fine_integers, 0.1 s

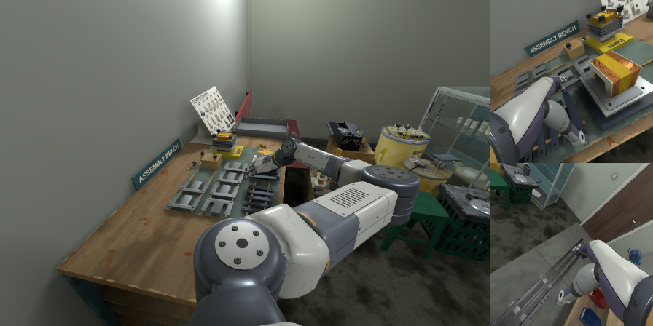R 625 1 275, 0 0 -100, 100 0 0, 96, tips 15 -12 123, 21 106 124, 4 106 125, -13 107 122, -28 104 102. L 228 784 59, 8 28 -96, 92 -39 -4, 96, tips 16 14 121, 24 -128 112, 4 -104 127, -14 -118 117, -36 -116 93. Base. Head 83 31. Camera 61 89 556, 10 85 -52, 99 -12 0
62465,122,27527,-22210,-22215,11,9600,1494,-1204,12306,2111,10565,12424,394,10633,12532,-1255,10668,12163,-2814,10436,10223,22758,78415,5858,-24465,-16053,-3314,9600,1618,1436,12122,2415,-12771,11248,450,-10413,12718,-1354,-11836,11728,-3625,-11636,9316,0,0,0,14496,5490

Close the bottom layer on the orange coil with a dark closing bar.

62456,104,27535,-22207,-22215,5,9600,1492,-1200,12307,2112,10562,12425,393,10631,12533,-1256,10666,12164,-2815,10434,10224,22755,78405,10607,-24466,-16050,-3304,9600,1639,929,12277,2340,-12753,11231,470,-9674,12795,-1347,-11840,11724,-3669,-11749,9198,14,-5,0,14491,5491
